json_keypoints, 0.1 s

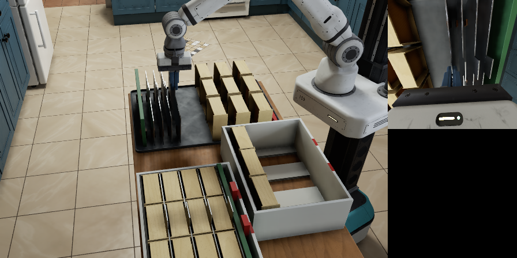R 641 -210 129, 3 -1 -100, 93 -38 3, 2. Base. Camera 1212 848 876, -41 -67 -62, -85 53 0
{"arm": {"points": [637.4, -208.4, 249.1, 630.9, -206.0, 128.8, 651.1, -214.2, 129.5]}, "base": [0.0, 0.0, 0.000]}

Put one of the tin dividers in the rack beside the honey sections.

{"arm": {"points": [637.6, -208.4, 271.8, 631.9, -206.4, 151.5, 650.5, -213.9, 152.2]}}
